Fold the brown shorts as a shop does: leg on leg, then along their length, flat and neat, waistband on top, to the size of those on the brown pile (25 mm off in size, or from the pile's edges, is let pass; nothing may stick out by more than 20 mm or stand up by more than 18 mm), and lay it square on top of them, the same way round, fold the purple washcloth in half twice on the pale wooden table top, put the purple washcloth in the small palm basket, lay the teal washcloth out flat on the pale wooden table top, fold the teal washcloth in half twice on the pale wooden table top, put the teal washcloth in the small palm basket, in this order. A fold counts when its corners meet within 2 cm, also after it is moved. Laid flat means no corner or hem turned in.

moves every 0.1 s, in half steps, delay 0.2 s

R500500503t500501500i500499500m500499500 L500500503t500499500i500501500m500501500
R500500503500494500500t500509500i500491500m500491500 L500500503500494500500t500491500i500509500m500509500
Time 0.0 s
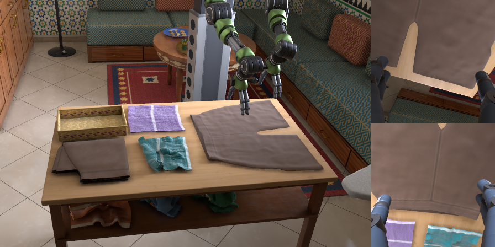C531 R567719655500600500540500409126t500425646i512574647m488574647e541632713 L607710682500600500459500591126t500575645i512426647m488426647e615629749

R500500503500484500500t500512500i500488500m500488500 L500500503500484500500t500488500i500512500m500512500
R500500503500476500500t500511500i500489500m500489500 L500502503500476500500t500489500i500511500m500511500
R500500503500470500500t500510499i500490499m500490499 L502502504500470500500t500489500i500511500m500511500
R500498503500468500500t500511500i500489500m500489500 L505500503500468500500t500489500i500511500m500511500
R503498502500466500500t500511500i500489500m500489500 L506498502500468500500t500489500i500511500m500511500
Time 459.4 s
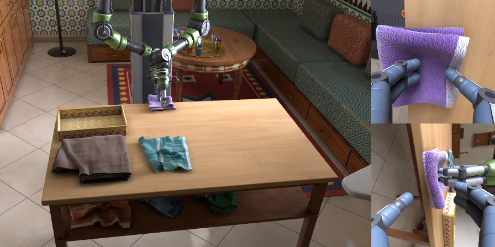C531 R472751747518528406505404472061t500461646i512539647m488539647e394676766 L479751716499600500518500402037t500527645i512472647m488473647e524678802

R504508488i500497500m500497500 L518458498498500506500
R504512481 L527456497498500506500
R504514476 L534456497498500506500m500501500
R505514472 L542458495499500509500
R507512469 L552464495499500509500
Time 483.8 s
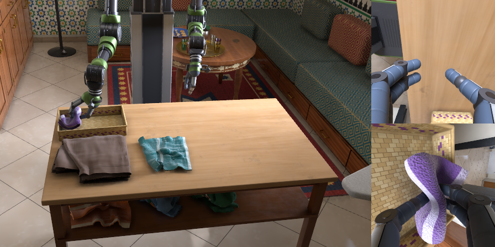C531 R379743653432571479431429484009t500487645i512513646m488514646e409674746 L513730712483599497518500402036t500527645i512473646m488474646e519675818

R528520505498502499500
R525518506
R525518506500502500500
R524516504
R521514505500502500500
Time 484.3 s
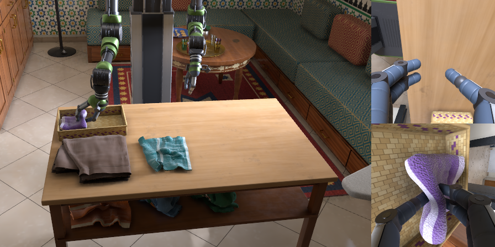C531 R386748654432570480431429485009t500487645i512513646m488514646e411674746 L513730712483599497518500402036t500527645i512473646m488474646e519675818

R521512505
R518512505
R517510504
R510508502
R506504502
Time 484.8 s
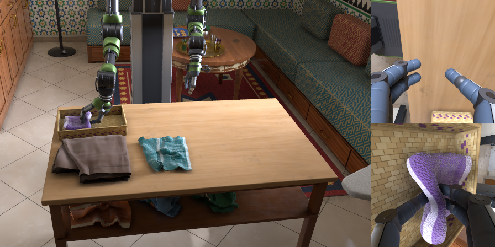C531 R391751655432570481431429485009t500487645i512513646m488514646e412674745 L513730712483599497518500402036t500527645i512473646m488474646e519675818

hold
hold
R496502499
R491502499
R487502498
R487502498
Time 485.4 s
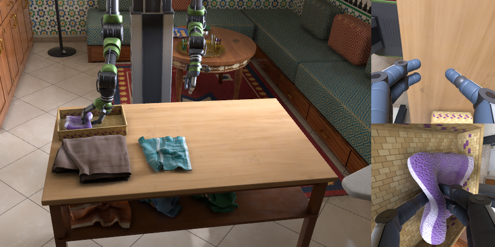C531 R392751655432570481431429486009t500487645i512513646m488514646e413674745 L513730712483599497518500402036t500527645i512473646m488474646e519675818

hold
hold
R499502502
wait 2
R500500503t500501499i500499499m500499499
R503498502t500493500i500506500m500506500
R508496503t500484500i500514500m500514500
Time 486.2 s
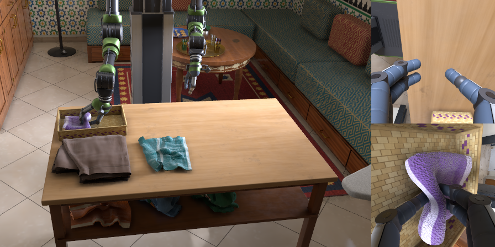C531 R390752655432571481431429486009t500487645i512513646m488514646e412673745 L513730712483599497518500402036t500527645i512473646m488474646e519675818

R509496504t500483501i500516501m500516501
R514494505t500487500m500512500
R514494505
R517496504
R518496505t500499500
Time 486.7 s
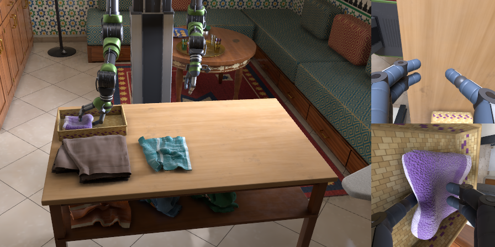C531 R392750655432571481431429486042t500470645i512529647m488529647e412674746 L513730712483599497518500402036t500527645i512473646m488474646e519675818

R520496507
R520496507
R520496507
R523494506
R518486505501500496500
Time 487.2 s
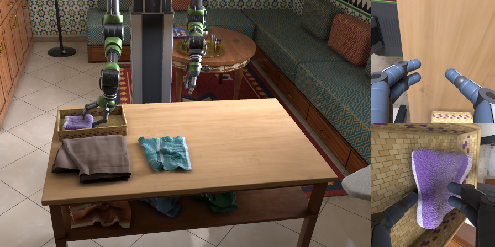C531 R395749656432570481431429486045t500468645i512530647m488530646e413674747 L513730712483599497518500402036t500527645i512473646m488474646e519675818

R512476504501500491500
R508466503502500487500
R505458503504500483500
R502450504505500482500
R498448503505500479500
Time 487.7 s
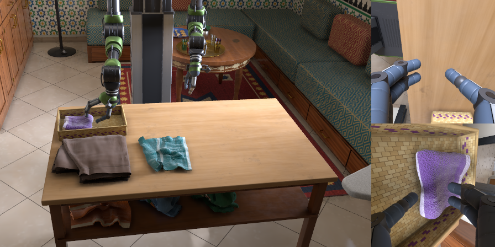C531 R399744657436574482427433485045t500468645i512530647m488530646e414675749 L513730712483599497518500402036t500527645i512473646m488474646e519675818

R495450504505500479500
R491454506505500482500
R489460505503500485500
R490468503504500488500
R493482503
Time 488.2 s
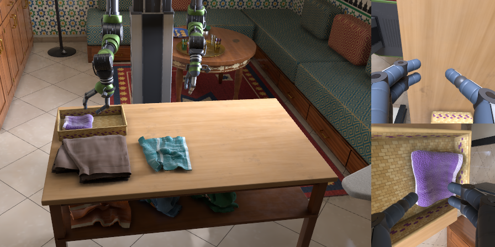C531 R399733658448584485418446482045t500468645i512530647m488530646e412675750 L513730712483599497518500402036t500527645i512473646m488474646e519675818

hold
hold
hold
R494500505500492500500t500493500i500508500m500508500
R487500508501484498500
R480502511501476498500
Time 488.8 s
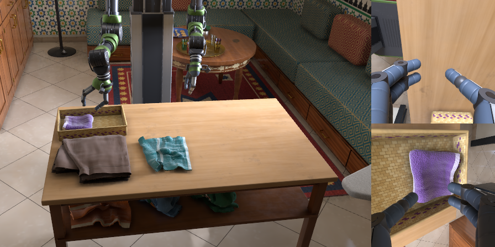C531 R398730658452586486416450481045t500468645i512530647m488530646e411675749 L513730712483599497518500402036t500527645i512473646m488474646e519675818

R478502511501472498500t500497500
R476502513504470498500
R474500513504468498500
R474502513504466498500
R471502514504464498500
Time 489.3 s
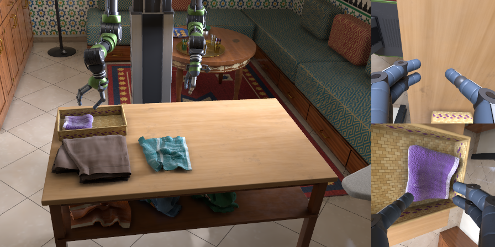C531 R393730660457588478420452464060t500461645i512538647m488538646e409675752 L513730712483599497518500402036t500527645i512473646m488474646e519675818

R469504517504462498500
R466504517502460497500
R466504517502458497500
R464504516504458498500
R464506516504458498500
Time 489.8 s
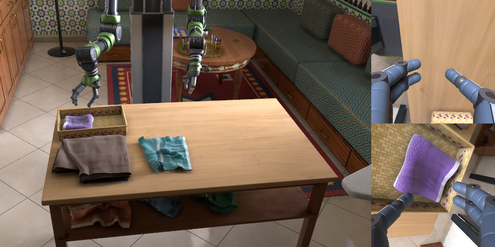C531 R387730663467589469434454441060t500461645i512538647m488538646e408676755 L513730712483599497518500402036t500527645i512473646m488474646e519675818

R463508518504458498500
R463510518504458498500
R463510518504458498500
R463510518504458498500
R463508518503458500500
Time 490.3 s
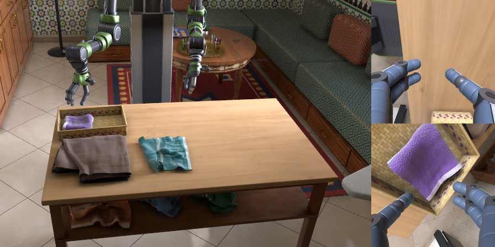C531 R379731666479590463454457422060t500461645i512538647m488538646e406676756 L513730712483599497518500402036t500527645i512473646m488474646e519675818

R464510516503460500500
R466510517504462498500
R467510516504464498500
R468510514503466500500
R471510514503468500500
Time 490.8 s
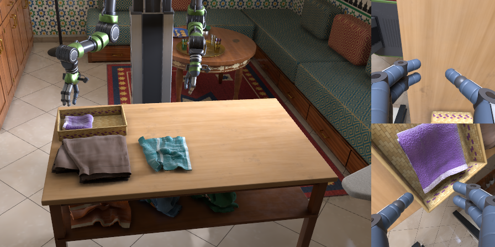C531 R371733670493592461480460410060t500461645i512538647m488538646e404676756 L513730712483599497518500402036t500527645i512473646m488474646e519675818

R472510512503470500500
R475508512501474498500
R478510511501476498500
R486506510
R494504505502492501500
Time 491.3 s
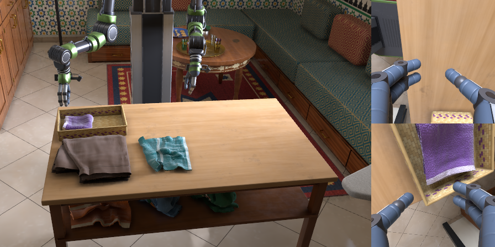C531 R364736672505593462504462407060t500461645i512538647m488538646e401675754 L513730712483599497518500402036t500527645i512473646m488474646e519675817

hold
hold
R502500501
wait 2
R511500495t500502500i500498500m500499500
R522498489t500505500i500496500m500497500
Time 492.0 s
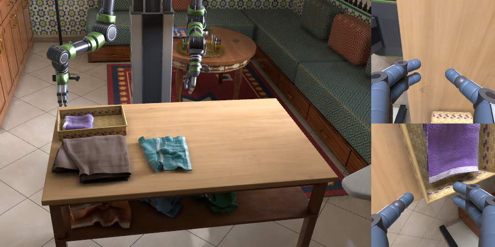C531 R363736673507593464509463408060t500461645i512538647m488538646e400675754 L513730712483599497518500402036t500527645i512473646m488474646e519675817

R533498484t500502500i500498500m500499500
R540498482500502503500t500505500i500496500m500496500
R543498481502502504500t500499500i500500499m500499500
R547500479502504504500
R548502477504504505500i500501500
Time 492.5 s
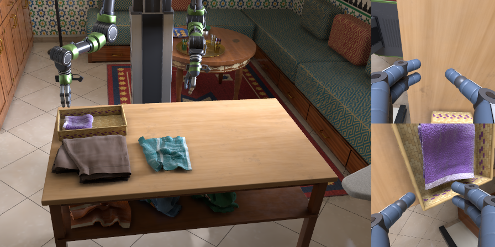C531 R368736671506593464509463407054t500464645i512535647m488536646e402675753 L513730712483599497518500402036t500527645i512473646m488474646e519675817

R548504477504504508500
R548506477506504509500
R548508477506506512500
R545512478506508512500
R541514480508508513500
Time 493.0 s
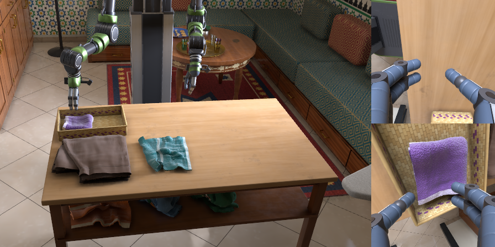C531 R378736665500594467508467406055t500464645i512535647m488535646e404675750 L513730712483599497518500402036t500527645i512473646m488474646e519675817

R537516482510508514500
R534518483509508516500
R531520483509508516500
R528522485509508516500
R522520486510508514500
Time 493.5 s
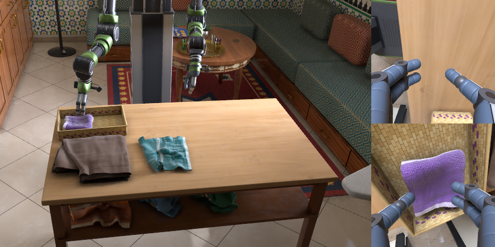C531 R387739660488596473505474404055t500463645i512535647m488535646e407673743 L513730712483599497518500402036t500527645i512473646m488474646e519675818

R519520491510508514500
R515518493508508513500
R512516494506506512500
R507512497504504508500
R504506498
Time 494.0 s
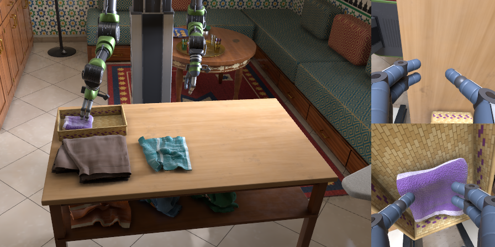C531 R392744658475595482502481402055t500463645i512535647m488535646e409670735 L513730712483599497518500402036t500527645i512473646m488474646e519675818

hold
hold
hold
R499504502503500500500
R500508500504500501500
R500512500506500502500
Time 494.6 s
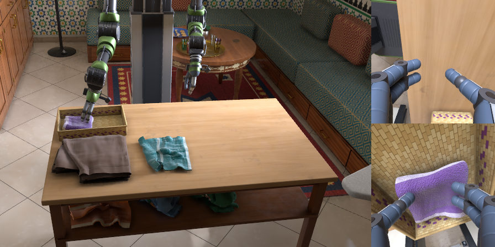C531 R393745657471594484501483401055t500463645i512535647m488535646e410668732 L513730712483599497518500402036t500527645i512473646m488474646e519675818

R502514501509500501500
R502514501509500501500
R500514500509500501500
R500512500509500501500
R500510500
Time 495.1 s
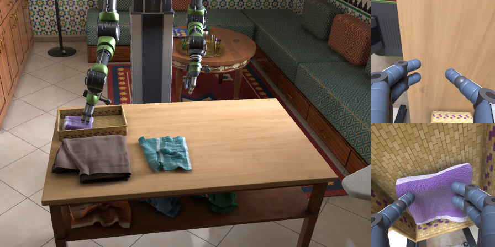C531 R393747657471595489501489401055t500463645i512535647m488535646e410666728 L513730712483599497518500402036t500527645i512473646m488474646e519675818

R500506503504500501500
R500504503
hold
hold
R502502501
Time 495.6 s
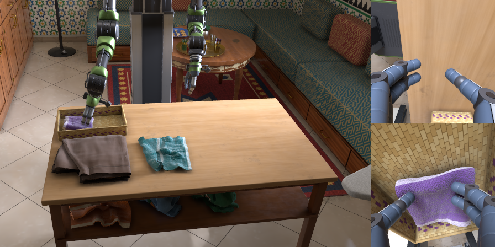C531 R393749657470595494501493400055t500463645i512535647m488535646e410663723 L513730712483599497518500402036t500527645i512473646m488474646e519675818

R504502501
R507502500
R509502501
R509502501
R509502501
R508502503
